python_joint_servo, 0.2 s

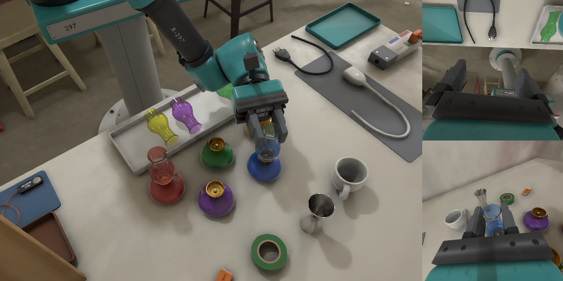R joints -20 73 92 -142 76 -28, 779 79 118, 96 -25 -13, -26 -97 -1, 32. L joints -3 18 125 -31 42 27, 492 309 237, 0 0 -100, 0 -100 0, 94. Camera 1047 -163 599, -53 24 -82, 46 89 -3
right.servo_j([-0.354, 1.267, 1.608, -2.478, 1.325, -0.494])
right.gripper.move(0.032)
left.servo_j([-0.044, 0.321, 2.178, -0.537, 0.733, 0.464])
left.gripper.move(0.094)

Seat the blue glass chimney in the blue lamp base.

right.servo_j([-0.353, 1.283, 1.603, -2.486, 1.362, -0.486])
right.gripper.move(0.000)
